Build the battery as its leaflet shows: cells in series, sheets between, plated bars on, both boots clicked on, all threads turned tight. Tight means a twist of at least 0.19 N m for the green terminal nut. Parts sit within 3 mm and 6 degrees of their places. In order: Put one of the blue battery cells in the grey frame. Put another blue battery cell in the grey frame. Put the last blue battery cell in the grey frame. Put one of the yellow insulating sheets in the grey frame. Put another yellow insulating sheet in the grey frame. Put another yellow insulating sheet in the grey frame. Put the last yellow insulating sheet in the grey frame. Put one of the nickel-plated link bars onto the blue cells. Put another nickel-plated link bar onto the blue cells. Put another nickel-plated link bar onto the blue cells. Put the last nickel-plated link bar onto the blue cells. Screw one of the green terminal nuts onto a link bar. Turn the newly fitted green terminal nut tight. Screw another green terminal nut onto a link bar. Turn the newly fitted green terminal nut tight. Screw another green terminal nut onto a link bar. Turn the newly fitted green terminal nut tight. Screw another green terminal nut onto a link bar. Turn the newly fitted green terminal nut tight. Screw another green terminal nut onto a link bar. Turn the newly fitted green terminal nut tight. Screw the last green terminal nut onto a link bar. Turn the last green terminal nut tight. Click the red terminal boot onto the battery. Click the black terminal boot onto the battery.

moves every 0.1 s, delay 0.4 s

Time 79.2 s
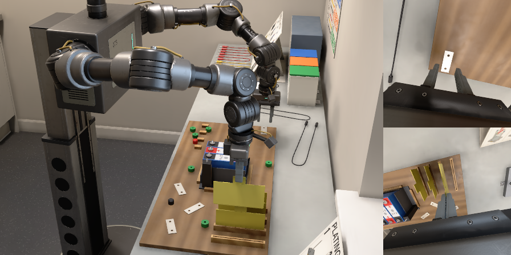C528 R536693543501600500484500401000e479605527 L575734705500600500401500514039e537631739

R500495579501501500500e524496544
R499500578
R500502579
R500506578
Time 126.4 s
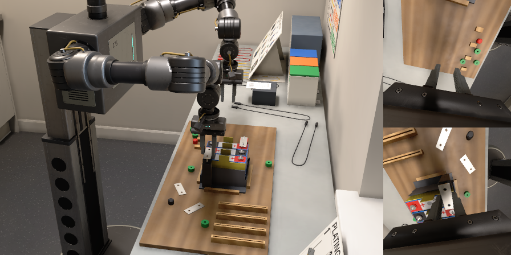C528 R515714608500600500402500517024e499620555 L536706694500600500401500517033e531612749

R498502499
R499504499
R500505500
R500505500
R500505500
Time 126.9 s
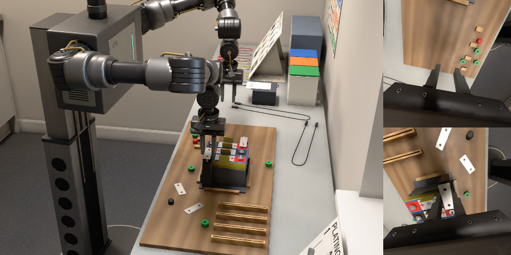C528 R515715608500600500401500517024e499621555 L536706695500600500401500517033e531612749

R499505500
R499505500
R499505500
R499505500
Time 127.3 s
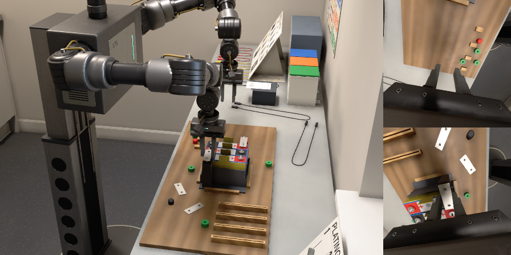C528 R515716608500600500401500517024e499622555 L536706695500600500401500517033e531612749

R499505500
hold
R499502500
hold
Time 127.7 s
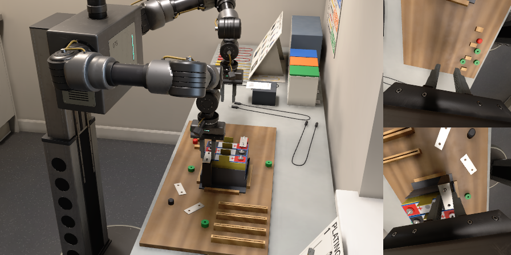C528 R515718608500600500401500517024e500623555 L536706695500600500401500517033e531612749

hold
R500500500
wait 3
R500500500500500500510
R500500500500500500509
hold
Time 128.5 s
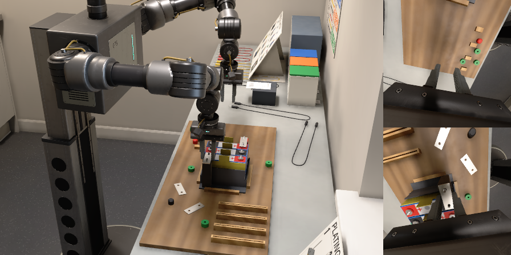C528 R515719608500600500401500517024e500624555 L536706695500600500401500517033e531612749

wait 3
R499496500
R497491499500498500506
R492483497500494500500
R484478494500490500500e494476492
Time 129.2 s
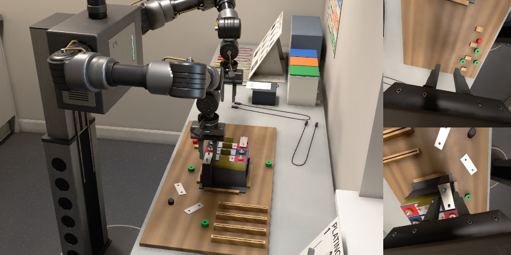C528 R515719608500600500401500517033e500624555 L536706695500600500401500517033e531612749

R472485490500484500500e492479488
R462500488500480500500
R457524486500477500500
R459541486500478500500
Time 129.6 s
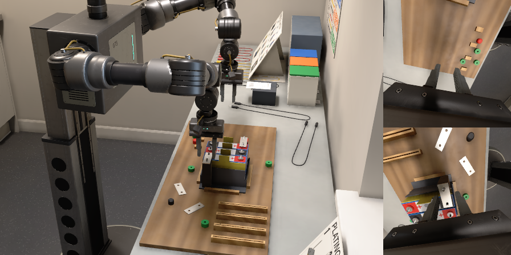C528 R513715607500600500401500512039e499622554 L536706695500600500401500517033e531612749

R466550488500481501500
R477546492500486501500
R487534496500491500500
R494521498
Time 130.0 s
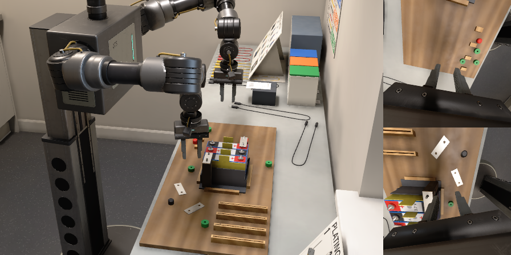C528 R499717602501600500401501486039e497619549 L536706695500600500401500517033e531612749

R498509499
R499503500
hold
hold
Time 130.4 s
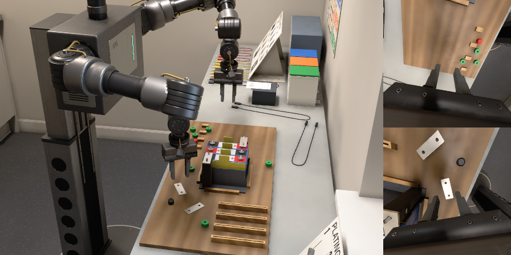C528 R491733599500600500405500469039e496635546 L536706694500600500401500517033e531612749

R500506500e501501504
R500513500e500508502
R500522499
R500526500500500501500
R500522499
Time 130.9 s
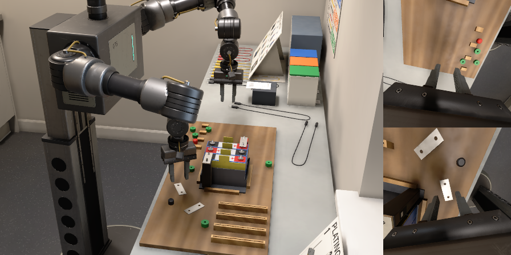C528 R491735599500600500405500469039e496637546 L536706695500600500401500517033e531612749

R500514500
hold
R500502500
R500501500
